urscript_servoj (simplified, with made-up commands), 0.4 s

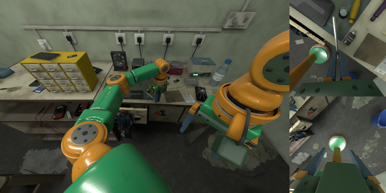R joints 125 5 -86 89 -55 97 -93, 278 20 219, 0 0 -100, 0 -100 0, 80. L joints 77 46 -69 68 77 -97 -77, 434 277 44, 0 -1 -100, 99 -12 0, 7. Torso joints 765. Camera 110 59 493, 48 48 -73, 71 -70 0
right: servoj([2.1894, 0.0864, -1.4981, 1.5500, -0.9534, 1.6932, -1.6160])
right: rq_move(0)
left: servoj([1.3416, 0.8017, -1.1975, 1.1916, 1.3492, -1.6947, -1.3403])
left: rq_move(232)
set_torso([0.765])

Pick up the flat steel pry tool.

right: servoj([2.1924, 0.0850, -1.4956, 1.5435, -0.9505, 1.6980, -1.6181])
left: servoj([1.4114, 0.6806, -1.2792, 1.0938, 1.3795, -1.6708, -1.7666])
left: rq_move(255)
set_torso([0.763])
